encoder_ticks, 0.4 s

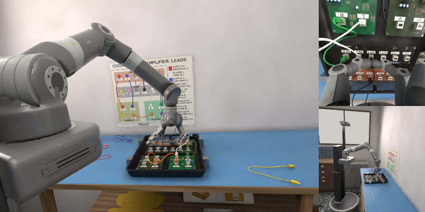R joints -26 64 -43 91 -109 -59 44, 651 -26 59, -2 3 -100, -37 93 4, 0, tips 0 -12 158, 30 125 157, 0 9 160, -30 124 158. Torso joints 886. Base. Camera -128 -424 437, 85 50 -19, 49 -87 -8
1749,2771,1560,3081,811,1377,2553,0,0,-12,158,30,125,157,0,9,160,-30,124,158,886,0,0,2048

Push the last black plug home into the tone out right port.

1752,2780,1564,3075,814,1380,2551,0,0,-8,156,30,124,158,0,2,157,-30,124,157,886,0,0,2048
